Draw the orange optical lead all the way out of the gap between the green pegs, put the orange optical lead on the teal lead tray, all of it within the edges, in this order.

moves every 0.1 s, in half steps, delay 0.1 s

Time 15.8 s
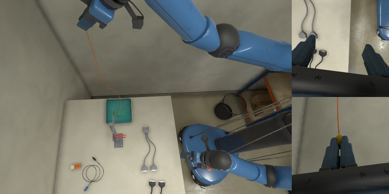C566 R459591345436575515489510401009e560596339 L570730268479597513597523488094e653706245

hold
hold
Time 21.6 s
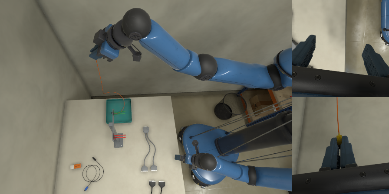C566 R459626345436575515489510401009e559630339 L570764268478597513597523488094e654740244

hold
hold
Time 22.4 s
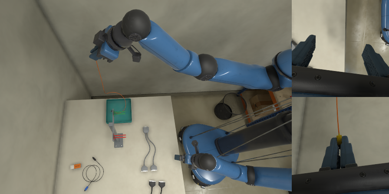C566 R458626345436575515489510401009e560630339 L570764268478597513597523488094e654742245

hold
hold
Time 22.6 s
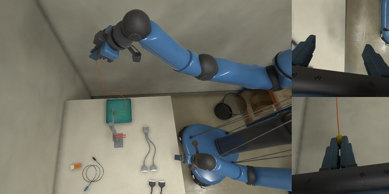C566 R458626345435575515489510401009e560630339 L570764268478597513597523488094e654742245

hold
hold
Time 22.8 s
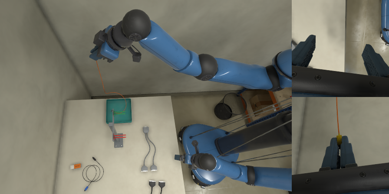C566 R459626345435575515489510401009e560630339 L570764268478597513597523488094e654742245

hold
hold
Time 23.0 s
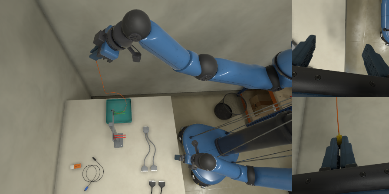C566 R458626345436575515489510401009e560630339 L570765268478597513597523488094e654742245

hold
hold
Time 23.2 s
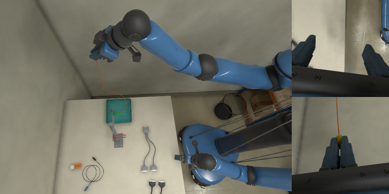C566 R458626345435575515489510401009e560630339 L570764268478597513597523488094e654742245

hold
hold
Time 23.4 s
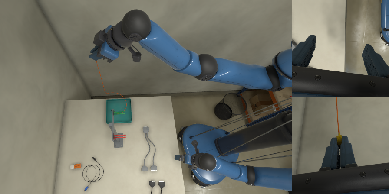C566 R458626345435575515489510401009e560630339 L570764268478597513597523488094e654742245

hold
hold
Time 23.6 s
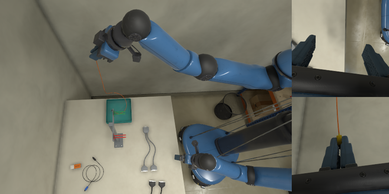C566 R458626345435575515489510401009e560630339 L570765268478597513597523488094e654742245

hold
R508506494502500499500
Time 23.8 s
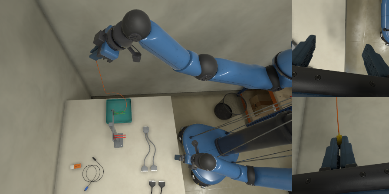C566 R458626345435575515489510401009e560630339 L570765268478597513597523488094e654742245

R515516486502498496500
R526532475504494492500
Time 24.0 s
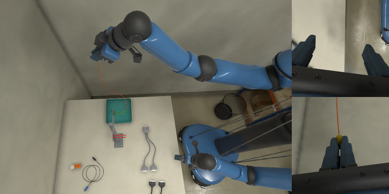C566 R460627344436575515490511401009e560632339 L570764268478597513597523488094e654742245

R535546464508490487500
R536556458511486484500
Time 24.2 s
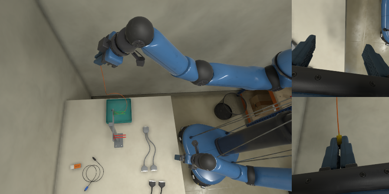C566 R463631341438577515493513401009e559638338 L570764268478597513597523488094e654742245

R530560457514482485500
R522564456515478484500
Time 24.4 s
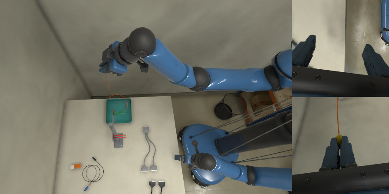C566 R466638336442580515500518402009e558645335 L570765268478597513597523488094e654742245

R510568457520472483500
R503570460522466483500
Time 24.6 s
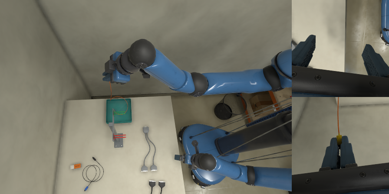C566 R468643333444582515507522403009e558650332 L570765268478597513597523488094e654742245

R499568468525462486500
R502558483529456488500
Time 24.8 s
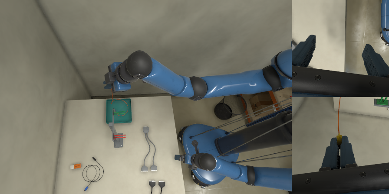C566 R468653327448584515525531408009e558654329 L570764268478597513597523488094e654742245

R510546497532452489500
R516534511532450489500
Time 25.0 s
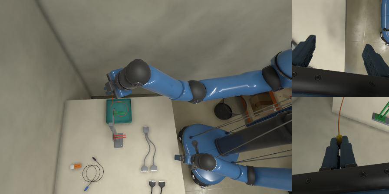C566 R469659326449585516542540418009e559659328 L570765268478597513597523488094e654742245

R519526518532448489500
R517522522532448489500
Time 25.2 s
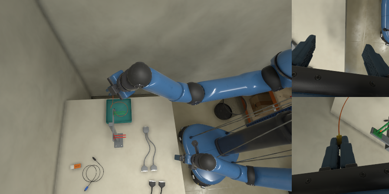C566 R470662327450585516558547434009e559664328 L570765268478597513597523488094e654742245

R515524524533448488500
R514526525533448488500
